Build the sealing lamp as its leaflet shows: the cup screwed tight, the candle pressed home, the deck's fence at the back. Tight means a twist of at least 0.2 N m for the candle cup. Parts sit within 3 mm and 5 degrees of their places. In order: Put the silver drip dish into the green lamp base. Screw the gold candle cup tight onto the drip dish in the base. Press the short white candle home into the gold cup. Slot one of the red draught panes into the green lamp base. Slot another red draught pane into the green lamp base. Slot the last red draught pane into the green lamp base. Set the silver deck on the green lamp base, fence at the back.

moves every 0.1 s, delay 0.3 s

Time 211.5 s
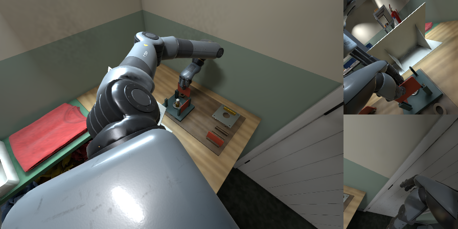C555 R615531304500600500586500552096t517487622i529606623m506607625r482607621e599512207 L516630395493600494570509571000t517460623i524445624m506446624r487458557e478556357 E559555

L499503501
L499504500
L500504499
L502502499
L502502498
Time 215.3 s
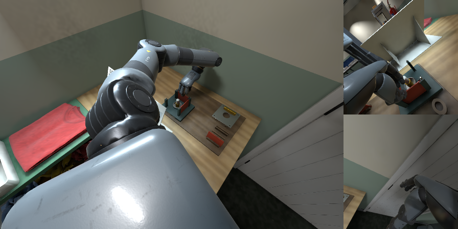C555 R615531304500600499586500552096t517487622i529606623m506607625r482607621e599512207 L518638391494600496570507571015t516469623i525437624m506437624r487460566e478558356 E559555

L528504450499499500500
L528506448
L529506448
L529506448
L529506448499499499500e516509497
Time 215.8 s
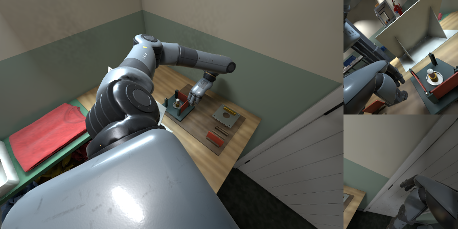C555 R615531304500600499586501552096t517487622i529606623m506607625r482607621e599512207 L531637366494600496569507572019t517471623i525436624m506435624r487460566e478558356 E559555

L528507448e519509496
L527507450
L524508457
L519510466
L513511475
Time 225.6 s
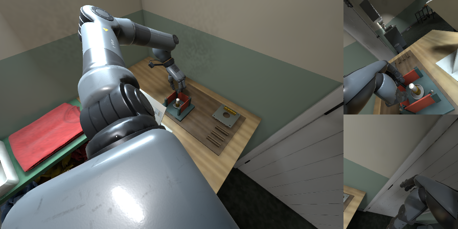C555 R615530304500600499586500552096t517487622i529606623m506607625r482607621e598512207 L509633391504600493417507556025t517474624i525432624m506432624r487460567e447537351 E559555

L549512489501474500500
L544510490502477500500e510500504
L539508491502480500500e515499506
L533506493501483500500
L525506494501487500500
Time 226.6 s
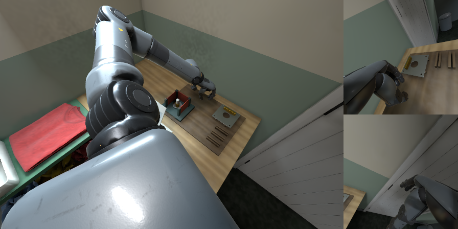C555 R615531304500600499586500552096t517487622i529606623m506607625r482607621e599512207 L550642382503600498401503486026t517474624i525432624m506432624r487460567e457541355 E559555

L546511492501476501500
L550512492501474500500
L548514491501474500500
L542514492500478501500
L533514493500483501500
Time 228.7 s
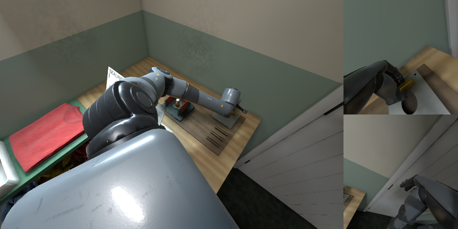C555 R615531304500600499586500552096t517487622i529606623m506607625r482607621e599513207 L588661373500600500431500428017t517469624i525435624m506436624r487460567e485581347 E559555

L500501500t500500499i500504500m500505500
Li500504500m500499500
Li500504500
Lt500497500i500501500m500502500
Lt501487497i500504499m500507498r500500498
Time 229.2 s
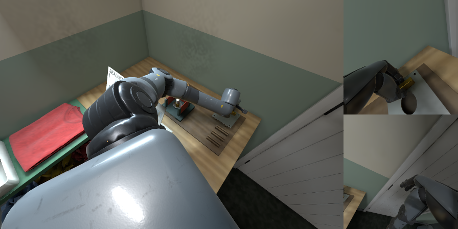C555 R615531304500600500586500552096t517487622i529606623m506607625r482607621e599512207 L588661373500600500431500428010t517467624i525440625m506440625r487460567e485581347 E559555

L499501500500500500500t502479493i499508497m500511496r500500497
Lt503477491i499511496m500511495r500500497
L500497500r500500497
L499485500t503478491i499511495m500512494r500500497
L496474501r500500497
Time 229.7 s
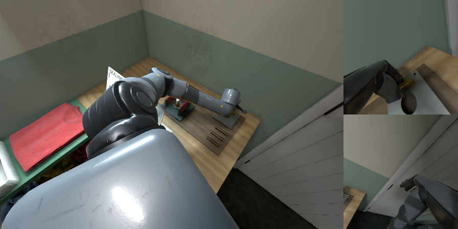C555 R615531304500600500586500552096t517487622i529606623m506607625r482607621e599513207 L588661373500600500431500428007t517464623i525441625m506441625r487460564e485582347 E559555

L489469503i499511496r500500497
L480470504
L471473506500499500500m500512495r500499497e471476511
L463478509e465473509
L455483511e460470506
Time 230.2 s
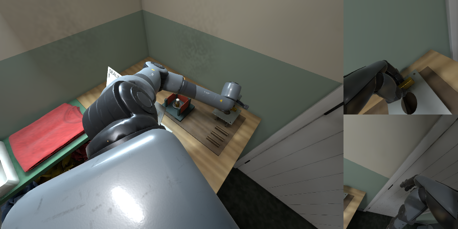C555 R615531304500600499586501552096t517487622i529606623m506607625r482607621e598512207 L583649374500600500431500428006t517464623i525441624m506441624r487460559e477575351 E559555

L449486512r500499499
L447487512500500500500
L447487512
L447488512
L447488512499499500500
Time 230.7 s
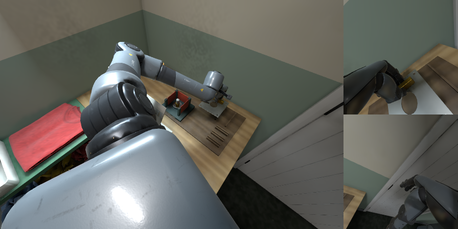C555 R615531304500600499586501552096t517487622i529606623m506607625r482607621e599512207 L558640380501600501432501427006t517464623i525441624m506442625r487458557e456558353 E559555

L447488513
L448490512
L453493511500500500500
L459498510
L467503508
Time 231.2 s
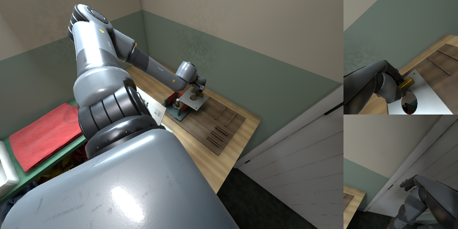C555 R615531304500600499586501552096t517487622i529606623m506607625r482607621e599512207 L529634387502600501433501426006t517464623i525441624m506442625r487458557e442532348 E559555

L477507505
L486511503
L493510501
L497505500
hold
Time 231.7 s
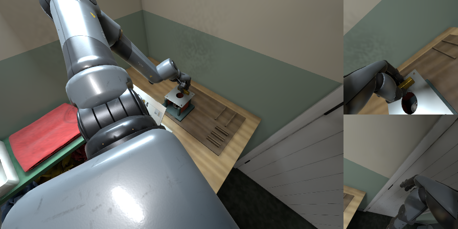C555 R615531304500600499586500552096t517487622i529606623m506607625r482607621e599512207 L513636391502600501433502426006t517464623i525441624m506442625r487458557e441524345 E559555

hold
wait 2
L499501500499501501500
L499503499
L499504499499502501500
L499505499
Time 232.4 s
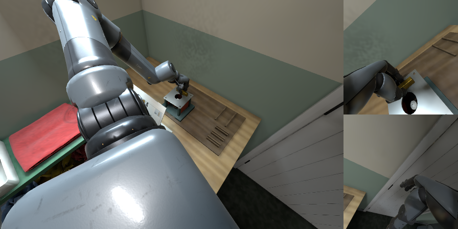C555 R615531304500600499586500552096t517487622i529606623m506607625r482607621e599512207 L513638391501600500433501426006t517464623i525441624m506442625r487458557e441525345 E559555

L500505500500501501500
L500505500
L500505500
L499504500
L499502499
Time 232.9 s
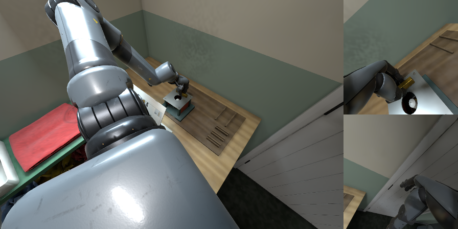C555 R615531304500600499586500552096t517487622i529606623m506607625r482607621e599512207 L512640391500600499431499428006t517464623i525441624m506442625r487458557e441528346 E559555

L500500499
hold
hold
Lt501489496i500506498m500506497
Lt500499500i500501500m500501500
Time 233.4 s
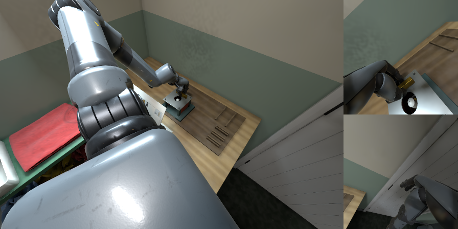C555 R615531304500600499586500552096t517487622i529606623m506607625r482607621e599512207 L512642391499600499431499428006t517464623i525441624m506442625r487458557e440529346 E559555

Lt500501500i500499500m500499500
Lt500501500i500498500m500498500
Lt500501500i500498500m500498500
Lt500502500i500497500m500497500
Lt500504500i500495500m500495500r500501504
Li501495500m500495500r500502506
Li500495500m500498500r500502506
Lr500501506
Lr500500504
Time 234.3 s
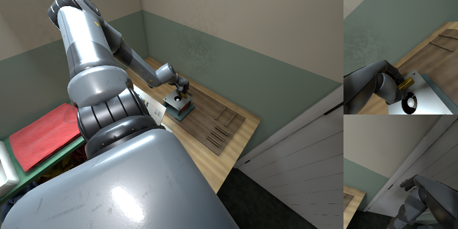C555 R615531304500600499586500552096t517487622i529606623m506607625r482607621e599512207 L512642391499600499431499428018t517470624i525435624m506436625r487459560e440529346 E559555

hold
hold
Li500501500r500500501
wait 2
L500490500i500501500
L500478500i500501500
L500468499i500502500
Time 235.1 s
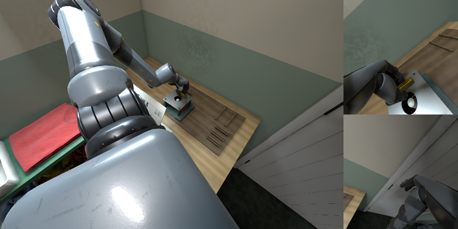C555 R615531304500600499586500552096t517487622i529606623m506607625r482607621e599512207 L512642391499600499431499428020t517471624i525433624m506435625r487460567e440529346 E559555

L500463498t500504500i500499500m500497500
L500459499t500509500i501493500m500491500
L500456500t500513500i501488500m500488500
L499458500
L499462500t500505500
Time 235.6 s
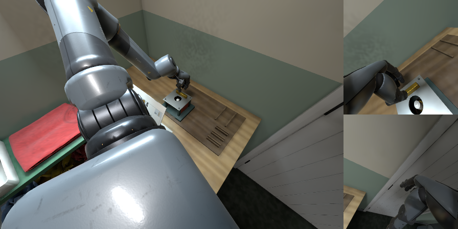C555 R615531304500600499586500552096t517487622i529606623m506607625r482607621e599512207 L512627391499600499431499428023t517473624i525433624m506434625r487460567e442513340 E559555

L500469500
L500477500
L500487500
L500496500
hold
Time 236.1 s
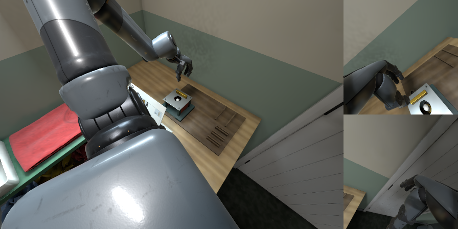C555 R615531304500600499586500552096t517487622i529606623m506607625r482607621e599512207 L512607391500600499431499428045t516484624i526422625m506423625r487460567e445499331 E559555

hold
hold
hold
hold
hold
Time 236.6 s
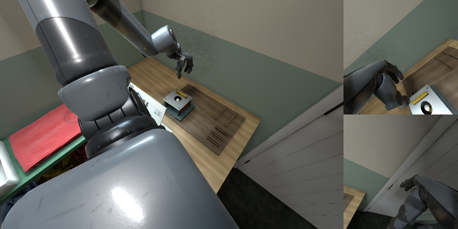C555 R615531304500600499586500552096t517487622i529606623m506607625r482607621e599512207 L512605391500600499431499428045t516484624i526422625m506423625r487460567e445498330 E559555

hold
hold
hold
hold
hold
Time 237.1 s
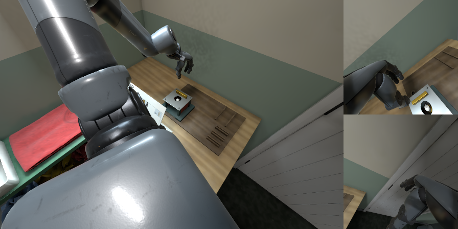C555 R615531304500600499586500552096t517487622i529606623m506607625r482607621e599512207 L512605391500600499431499428045t516484624i526422625m506423625r487460567e445498330 E559555

hold
hold
hold
hold
hold
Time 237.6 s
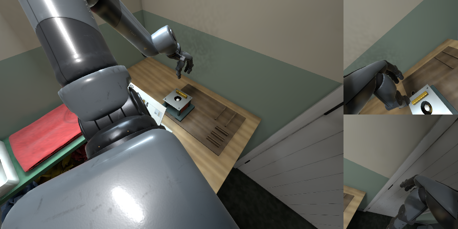C555 R615531304500600499586500552096t517487622i529606623m506607625r482607621e599512207 L512605391500600499431499428045t516484624i526422625m506423625r487460567e445498330 E559555

done
